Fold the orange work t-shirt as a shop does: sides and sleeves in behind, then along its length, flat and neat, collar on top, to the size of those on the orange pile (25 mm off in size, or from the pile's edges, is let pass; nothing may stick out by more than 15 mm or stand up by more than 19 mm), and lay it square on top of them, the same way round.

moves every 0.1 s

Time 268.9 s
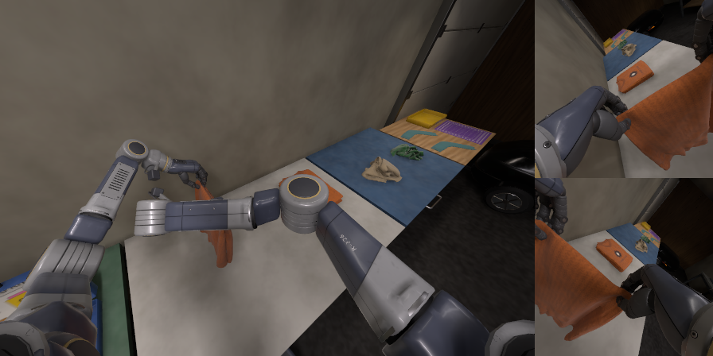C542 R462622334506599515568485572003t518542622i521561626m504560625r488555622l472556609e518568307 L433621373516599503418515445003t516458622i521440626m504441625r487445622l473444609e398594286 E500542

R511498503502497499500 L506498498501496499500
R512498503501496499500 L507497499501496498500
R513497504501495499500 L507497499501496498500
R514497505501495498500 L507497500502495499500
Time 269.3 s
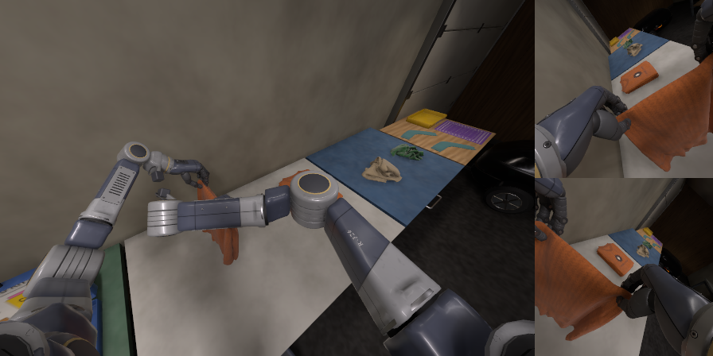C542 R466621336506598518563483576003t518542622i521561626m504560625r488555622l472556609e523568309 L435621373518598505422518440003t516458622i521440626m504441625r487445622l473444609e397596284 E500542

R515498505502495498500 L508498500502495499500
R515498505502495499500 L508498499501495498500
R516497506502494499500 L509498498501494498500
R517497507502494498500e519492506 L509497499502494499500
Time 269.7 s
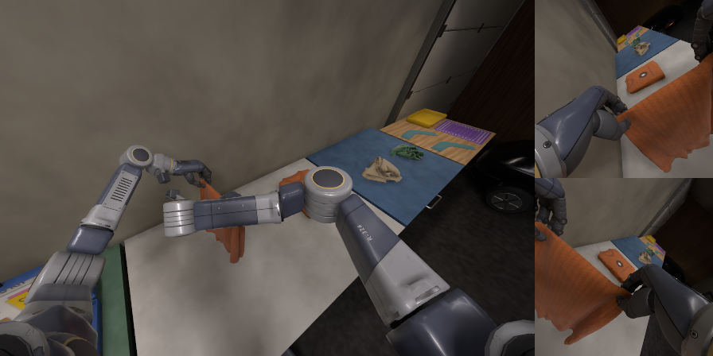C542 R472620340507598521556479580003t518542622i521561626m504560625r488555622l472556609e531567312 L438620374520598509428521434003t516458622i521440626m505441625r487445622l473444609e398599282 E500542

R518497506502494498500 L510497499502494499500
R518497507502494498500 L510497499502493498500
R518497507502493498500 L510497499502493498500
R519497508502493498500 L511497498503493498500e500504495
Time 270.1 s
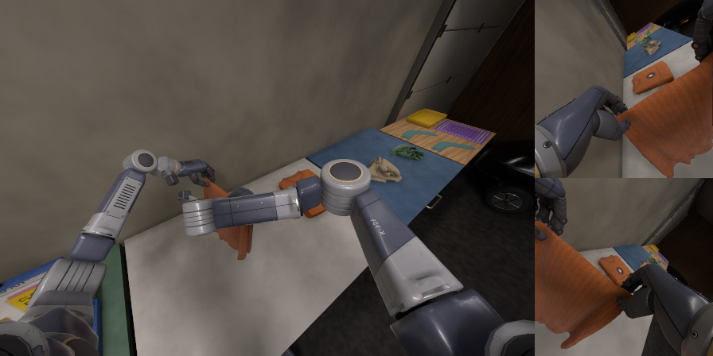C542 R479619343508597524548476584003t518542622i521561626m504560625r488555622l472556609e539564314 L441619374521597513434524429003t516458622i521440626m505441625r487445622l473444609e398602279 E500542

R519497508502493499500 L512497498503493499500
R519497508502493499500 L512496498503493499500
R520496509503493498500 L512497498502492498500
R520496510503493498500 L512497499502492498500
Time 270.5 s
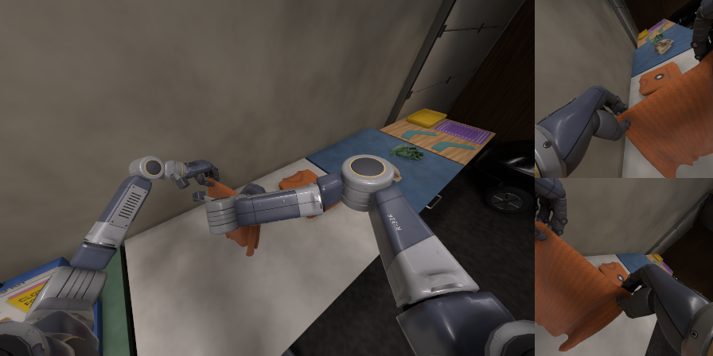C542 R487618348507596528537471588003t518542622i521561626m504560625r488555622l472556609e550562315 L446619374522596520444529422003t516458622i521440626m505440625r487445622l473444609e398605276 E500542

R520497509503492499500e525492499 L513497499503492499500
R520497509503492499500e525490498 L514497498503493499500
R520497509503493498500 L513496498503493499500e504506498
R519496510503493499500 L513496498503492498500e506504497
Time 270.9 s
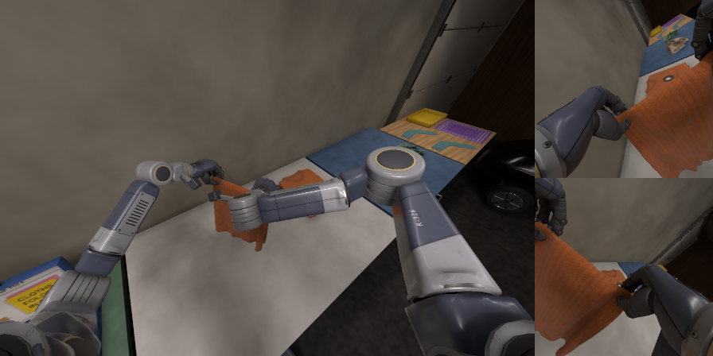C542 R495617353506594533526467591003t519543622i521561626m504559625r488555622l472556609e561557315 L452617374521594526454533418003t515458622i521440626m505440625r487445622l473444609e400608275 E500542

R519497510503492499500 L514497497503492499500
R519498509502492499500 L514498497503492499500m500507497
R519497509503493499500 L514496498503493499500
R518496510503493499500 L514497498503493499500
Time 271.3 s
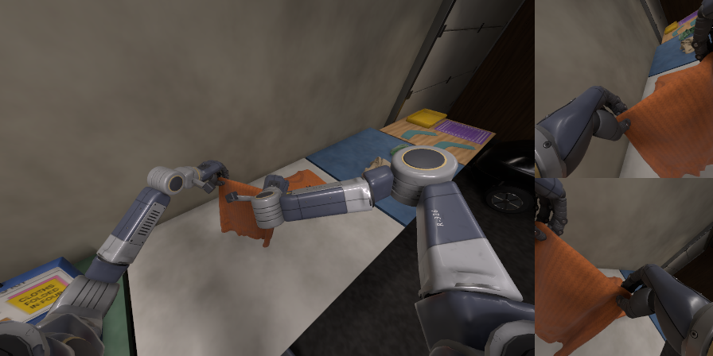C542 R503616358504593537515463592003t519543622i521561626m504559625r488555622l472556609e572555312 L457616374520593532464537414003t515458622i521440626m504440625r487445622l473444609e403612274 E500542

R517497510503492499500 L513497498503493499500
R517497509503493500500 L513497497503493499500
R516497508503493500500 L513497497503493500500
R516497509503493499500 L513497497503493500500
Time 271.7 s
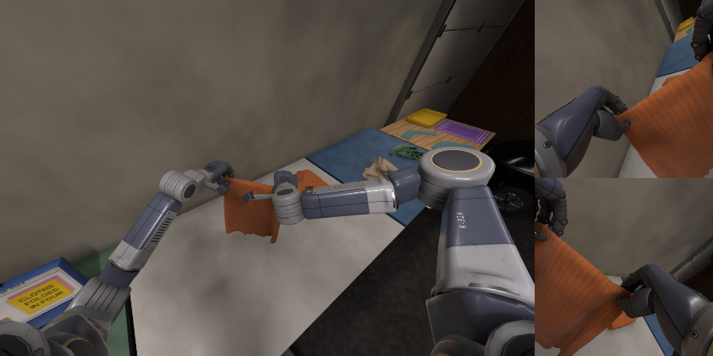C542 R510615363500591541504459591002t519543622i521561626m504559625r488555622l472556609e583553308 L463615374517591538474542413003t515458622i521440626m504440625r487445622l473444609e408616274 E500542

R515497509503494499500e518494490 L512497498503493500500e509504504
R514497508502494500500e517494490 L512498498502494500500
R513497507502494500500e516496490 L511498498502494499500
R513498507503495500500e514498491 L510497498503494499500
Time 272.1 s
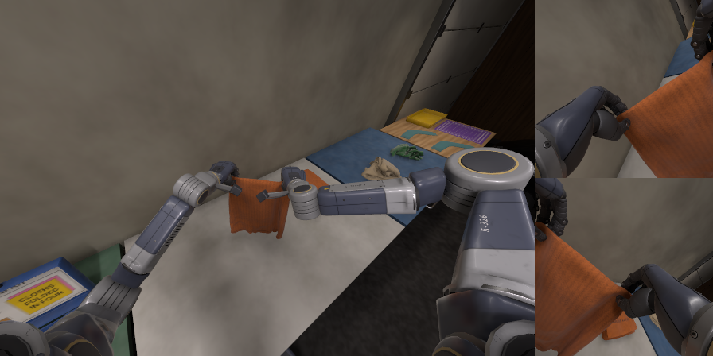C542 R515615367497590544496456590002t519543622i521561626m504559625r488555622l472556609e590551304 L467615374514590542481544412003t515458622i521440626m504440625r487445622l473444609e412618275 E500542

R512498507503495500500 L510497497503495500500
R511497506502495500500 L510497497502495500500
R510497506502495500500 L509498498502495500500
R509498505502496500500 L508498498502496500500
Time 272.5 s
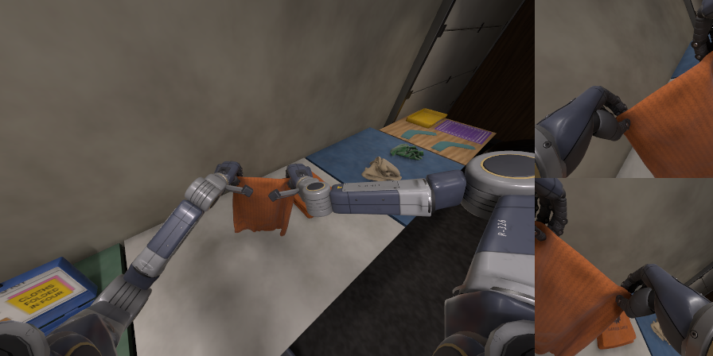C542 R520614371494588547489453587002t519543622i521561626m504559625r488554622l472556609e596550300 L472614374510588547490548413003t515458622i521440626m504440625r487445622l473444609e416620276 E500542

R508499504501496500500 L508498498502496500500
R507498504501496500500 L507498498502496500500
R507498504502497500500 L506499498501497500500
R506498503502498500500 L505499498501498500500
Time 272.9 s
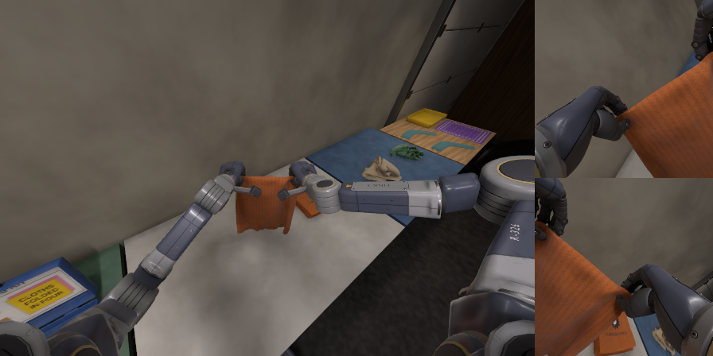C542 R523613373491587548484451586002t520543622i520561626m504559625r488554622l472556609e599551297 L475613374508587549494550413003t515458622i521440626m504440625r487445622l473444609e419620277 E500542

L503499498
L500499498500499500500
hold
hold
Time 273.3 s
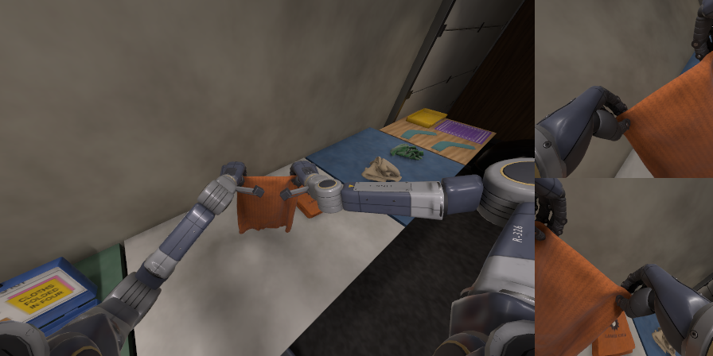C542 R524613374491587549483450585002t520543622i520561626m504559625r488554622l472556609e600551296 L475613373507587550496550413003t515458622i521440625m504440625r487445622l473444609e420621278 E500542

hold
hold
hold
R499499498
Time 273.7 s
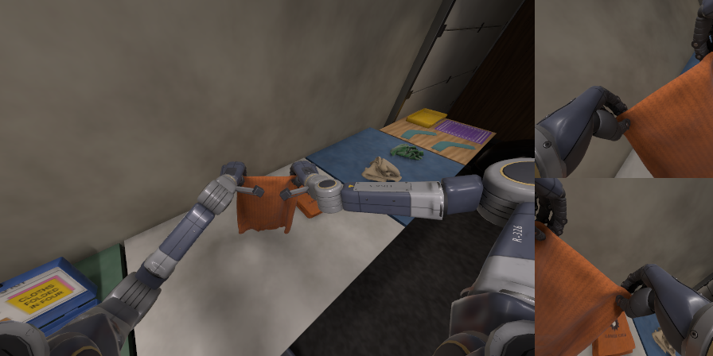C542 R524613374491587549483450585002t520543622i520561626m504559625r488554622l472556609e600551297 L475613373507587549496550413003t515458622i521440625m504440625r487445622l473444609e420621278 E500542

hold
hold
hold
hold
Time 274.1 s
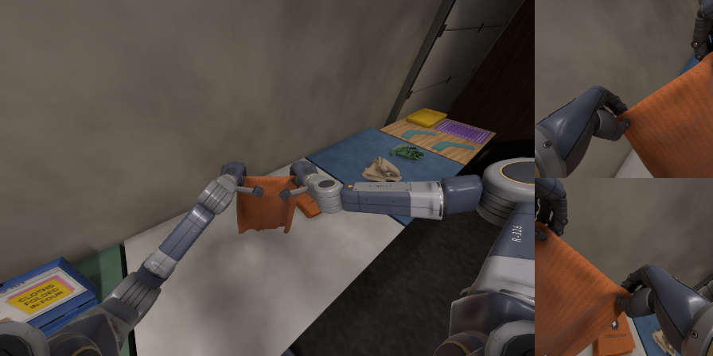C542 R524613374491587549483450585002t520543622i520561626m504559625r488554622l472556609e600551297 L475613373507587549496550413003t515458622i521440625m504440625r487445622l473444609e420621278 E500542

R500499499 B501498501
B502494503
L500500499 B504489505
B506483507
